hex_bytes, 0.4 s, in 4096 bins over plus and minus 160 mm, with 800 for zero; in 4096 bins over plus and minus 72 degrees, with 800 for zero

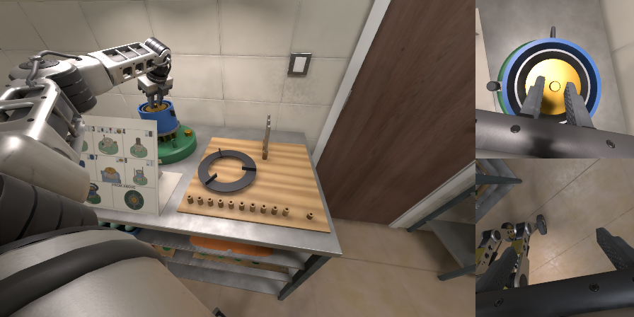R 432 265 -115, 0 100 0, 84 0 -54, 110. L -335 255 632, -43 86 26, 51 0 86, 28. Base. Head 33 41. Camera 479, 0 66 75, 100 0 0

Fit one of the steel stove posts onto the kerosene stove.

8008008008008008000008318686577E680982ABEC800800800800800
